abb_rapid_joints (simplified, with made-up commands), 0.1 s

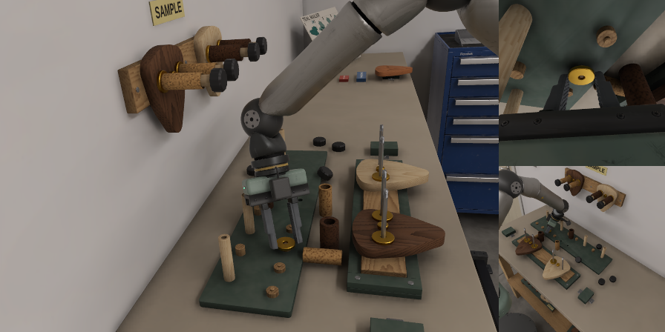R joints -12 44 -9 89 33 63 46, 569 144 34, -21 37 -91, -87 -50 0, 36. Torso joints 533. Base. Camera 430 763 482, 27 -87 -42, -96 -26 -9
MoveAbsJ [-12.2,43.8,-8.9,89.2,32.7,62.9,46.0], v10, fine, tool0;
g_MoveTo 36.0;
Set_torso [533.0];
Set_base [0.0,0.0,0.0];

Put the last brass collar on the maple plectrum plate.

MoveAbsJ [-12.3,43.5,-8.9,89.2,32.6,63.1,46.2], v20, fine, tool0;
g_MoveTo 0.0;
Set_base [0.0,-0.2,0.0];
